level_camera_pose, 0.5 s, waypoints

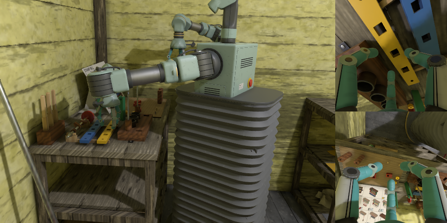R 63 194 1644, -1 100 -1, -36 -1 -93, 42, tips 0 -29 146, 26 15 146, -25 15 147. L -258 434 1232, 1 100 0, -100 1 2, 60, tips 0 39 147, 33 -19 147, -33 -19 147. Base. Camera 1253, 1 29 96, 100 -3 0
R516548661499600499464499407042t500500500i500500500m500500500 L435609558501600500400501502060t500500500i500500500m500500500 B500500500

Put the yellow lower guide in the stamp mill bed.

R516548661500600500464500407042 L435609558500600500400500502062i501499500m499499500
